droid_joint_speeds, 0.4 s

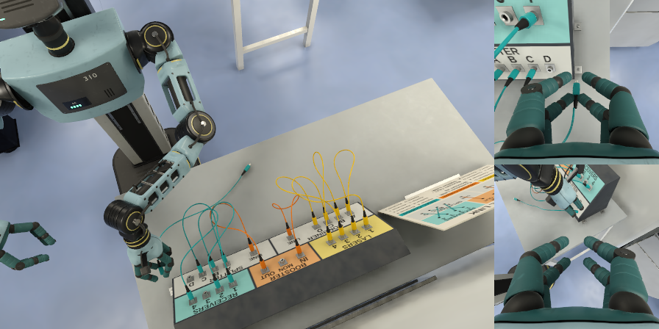R joints 57 44 -20 105 87 -94 75, 523 -179 298, 35 61 -71, 86 -50 0, 20, tips 19 -18 131, 19 18 131, -19 18 131, -19 -18 131. L joints 70 7 -59 71 38 -90 139, 635 20 134, 47 -1 -88, -2 -100 0, 13, tips 19 15 131, 19 -15 131, -19 -11 130, -19 9 129. Torso joints 641. Base. Camera 822 229 1075, -37 12 -92, 37 93 -3

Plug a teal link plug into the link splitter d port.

[-0.01, 0.00, 0.01, -0.01, 0.00, 0.00, -0.01, 0.82, 0.000, 0.000, 0.000, 0.000, 0.000, 0.000, 0.000, 0.000, 0.000, 0.000, 0.000, 0.000, -0.04, 0.25, 0.02, 0.16, 0.09, 0.02, -0.07, 0.88, 0.000, 0.000, 0.000, 0.000, 0.000, 0.000, 0.000, 0.000, 0.000, 0.000, 0.000, 0.000, 0.000, 0.000, 0.000, 0.000]
